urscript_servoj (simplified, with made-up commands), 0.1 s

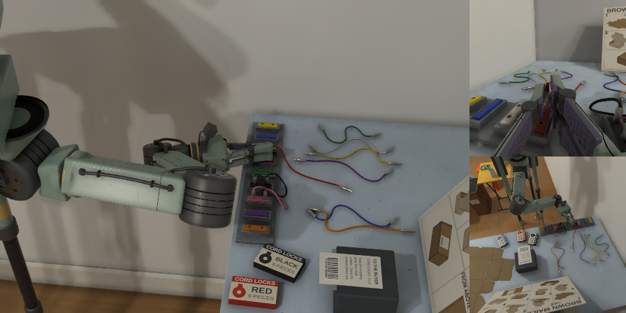R joints 26 93 -123 134 -14 -108 -64, 715 191 55, 100 5 0, 5 -100 0, 7. Torso joints 601. Base. Camera 524 -973 1015, 8 76 -64, 99 -10 0
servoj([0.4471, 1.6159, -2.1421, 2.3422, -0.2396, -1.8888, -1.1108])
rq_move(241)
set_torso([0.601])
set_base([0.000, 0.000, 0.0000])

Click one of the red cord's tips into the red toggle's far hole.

servoj([0.4404, 1.5989, -2.1677, 2.3310, -0.2579, -1.8934, -1.1000])
rq_move(255)
set_base([0.000, 0.000, -0.0001])
